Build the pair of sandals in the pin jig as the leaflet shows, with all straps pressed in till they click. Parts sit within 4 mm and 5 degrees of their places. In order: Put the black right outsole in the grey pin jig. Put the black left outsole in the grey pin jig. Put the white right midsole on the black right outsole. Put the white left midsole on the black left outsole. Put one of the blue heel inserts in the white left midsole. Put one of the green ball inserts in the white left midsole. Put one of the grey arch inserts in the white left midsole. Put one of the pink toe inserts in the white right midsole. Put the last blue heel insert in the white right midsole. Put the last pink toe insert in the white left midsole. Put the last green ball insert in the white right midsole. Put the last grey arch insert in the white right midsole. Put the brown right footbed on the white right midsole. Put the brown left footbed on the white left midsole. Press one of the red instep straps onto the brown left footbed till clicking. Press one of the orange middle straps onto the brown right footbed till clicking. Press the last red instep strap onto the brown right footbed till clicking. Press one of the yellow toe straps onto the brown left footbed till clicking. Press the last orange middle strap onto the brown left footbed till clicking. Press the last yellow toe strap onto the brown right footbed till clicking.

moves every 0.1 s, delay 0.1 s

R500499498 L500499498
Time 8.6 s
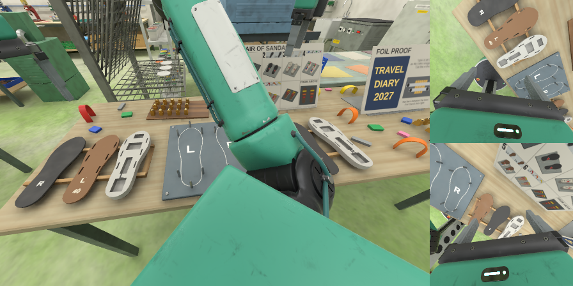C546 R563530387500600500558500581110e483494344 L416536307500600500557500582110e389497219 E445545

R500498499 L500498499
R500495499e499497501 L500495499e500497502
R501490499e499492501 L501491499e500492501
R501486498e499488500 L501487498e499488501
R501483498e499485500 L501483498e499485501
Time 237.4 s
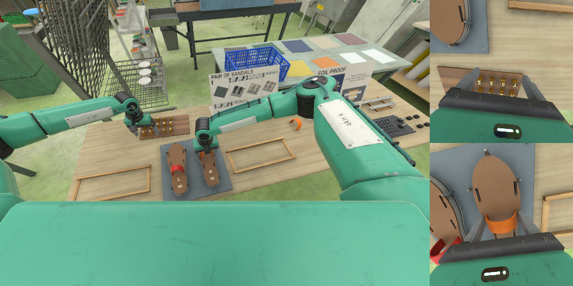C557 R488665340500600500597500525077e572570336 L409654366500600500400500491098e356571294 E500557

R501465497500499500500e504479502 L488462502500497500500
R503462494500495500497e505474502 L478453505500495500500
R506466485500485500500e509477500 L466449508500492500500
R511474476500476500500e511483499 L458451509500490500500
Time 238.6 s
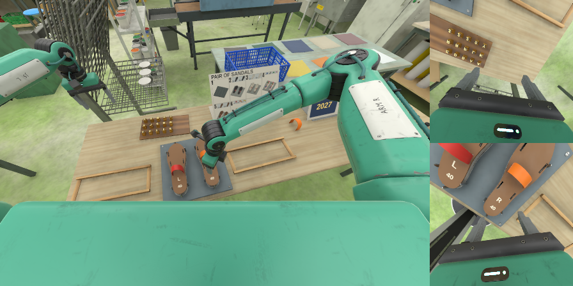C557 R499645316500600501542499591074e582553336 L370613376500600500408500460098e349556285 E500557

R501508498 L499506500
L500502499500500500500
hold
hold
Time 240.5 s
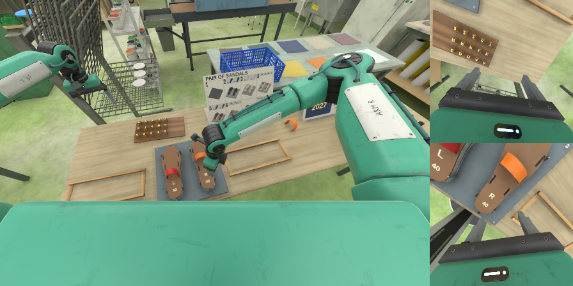C557 R499648316501600500540500592074e582555336 L370615377500600500408500460098e350556286 E500557

B527467481
B530464479
B533460477
B537455475
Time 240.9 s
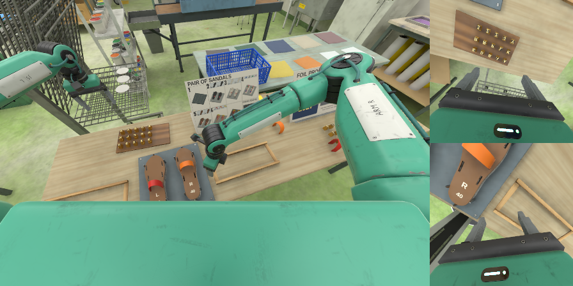C557 R499648316501600500540500592074e582555336 L370615377500600500408500460098e349556285 E500557

B539453473
B542450470
B542448470
B544445469
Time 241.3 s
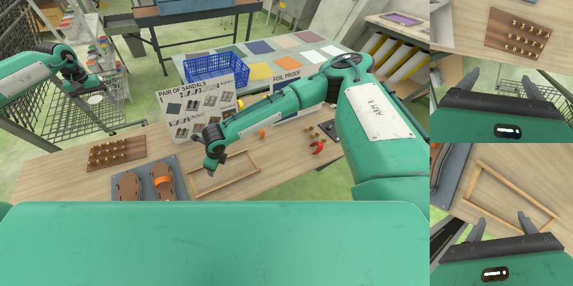C557 R499648315501600500540500592074e582555336 L370615377500600500409500460098e349556285 E500557

B546443468
B547443467
B547442466
B548441466
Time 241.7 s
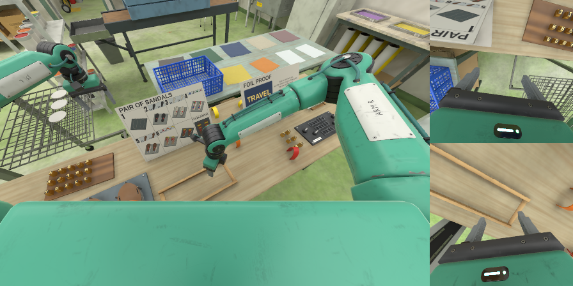C557 R499648315501600500540500592074e581555336 L370615376500600500409500460098e349556285 E500557

B548442467
B547442467
B546443467
B545444468
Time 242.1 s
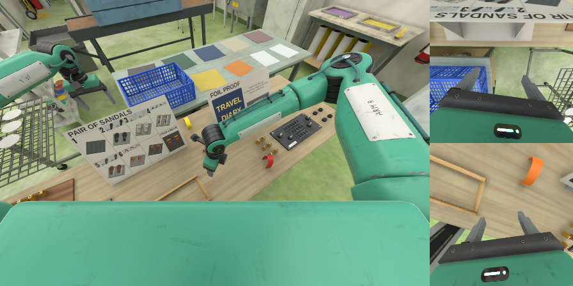C557 R499648315501600500540500592074e581555335 L369615376500600500409500460098e349556285 E500557

B545445468
B543448470
B540452472
B537454474
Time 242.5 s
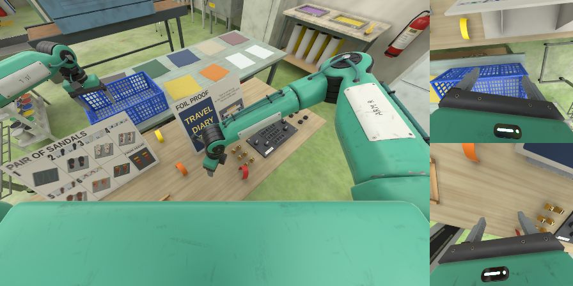C557 R499648315500600500540500592074e581555335 L369615376500600500408500460098e348556284 E500557

B535456475
B532461478
B529465480
B526470482
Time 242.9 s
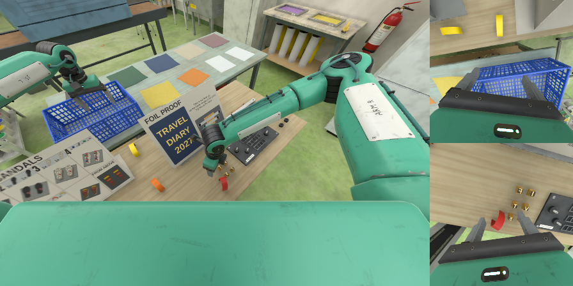C557 R498648315500600500540500592074e581555335 L369615376500600500409500460098e348556284 E500557

B523474484
B518479487
B514483490
B510488493
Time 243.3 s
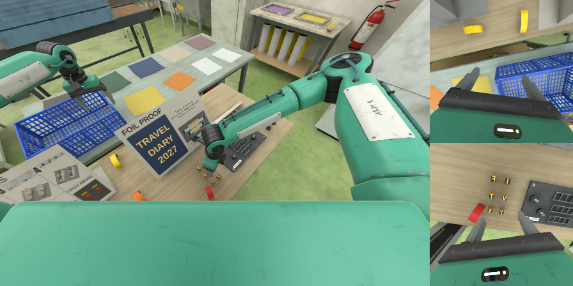C557 R498648315500600500540500592074e581555335 L369615376500600500409500460098e348556284 E500557

B506492496
hold
hold
hold
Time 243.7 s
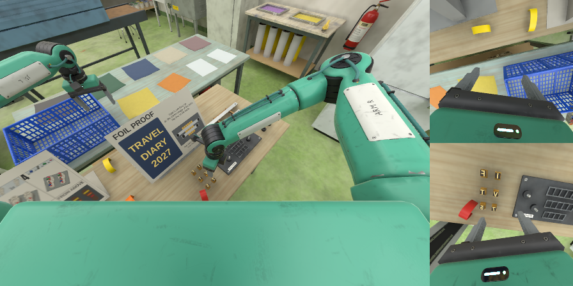C557 R498648315500600500540500592074e580555335 L369615376500600500409500460098e348556284 E500557

hold
hold
hold
hold
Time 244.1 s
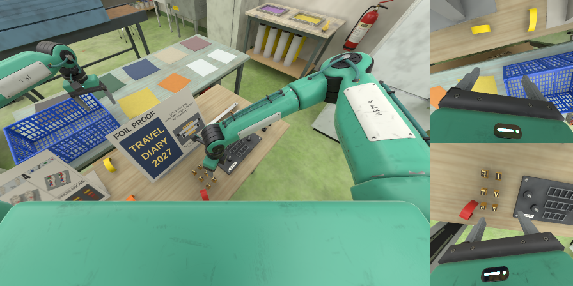C557 R499648315501600500540500592074e581555336 L369615377500600500408500460098e349556285 E500557

hold
R500490498
R500480497500498500500
R498477493500493500500
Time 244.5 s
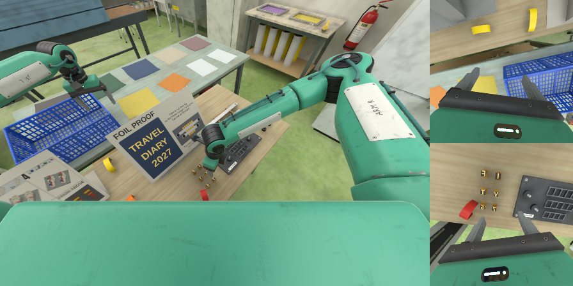C557 R499647315501600500540500592074e581554336 L369615376500600500409500460098e349556285 E500557

R495482485500487500500
R489492476500478500500
R486501470500472500500e472499504 L501499499
R484507467500469500500e467503504
